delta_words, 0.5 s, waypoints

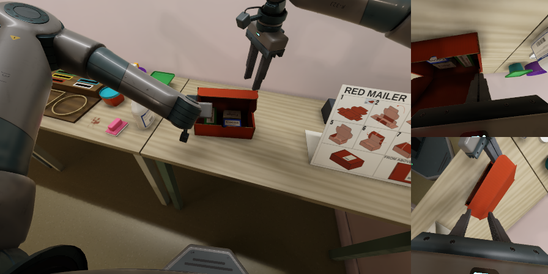R 158 310 514, -2 99 12, -31 -12 94, 51. L -33 439 535, 8 59 81, -100 0 10, 2. Base. Camera 1351, 0 76 65, 100 0 0

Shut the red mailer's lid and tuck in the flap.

R left 48 down 19 away 7 tipnear 16 cw 17 tipright 1 open 6 L up 1 tipaway 1 close 2
